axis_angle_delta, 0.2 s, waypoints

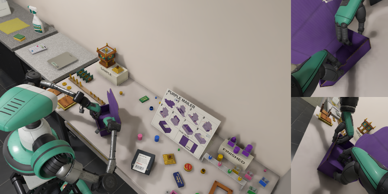R 446 14 906, 5 18 -98, 26 95 19, 37, tips 15 22 123, 21 73 124, 4 74 125, -12 71 122, -28 73 109. L 430 140 903, -6 2 -100, -88 47 6, 0, tips 15 -40 124, 21 -53 126, 4 -50 123, -13 -47 121, -27 -49 109. Base. Camera -49 -924 2267, 47 53 -71, 79 -62 5

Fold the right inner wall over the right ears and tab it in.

right position: 0.0 -0.1 -1.0; rotation: -0.92 0.39 0.00 4.7; gripper: 3.1; thumb: 0.0 0.3 0.0; index: 0.0 -0.1 0.1; middle: 0.0 -0.2 0.0; ring: 0.0 0.0 0.0; little: 0.1 -0.1 0.0
left position: -0.1 0.0 -0.7; rotation: 0.22 0.93 -0.31 0.8; thumb: 0.3 -3.3 -1.7; index: -0.3 2.7 -1.4; middle: 0.0 0.3 -0.1; ring: 0.1 0.2 -0.1; little: 0.0 0.0 0.0
base: 0.0 0.0 0.0
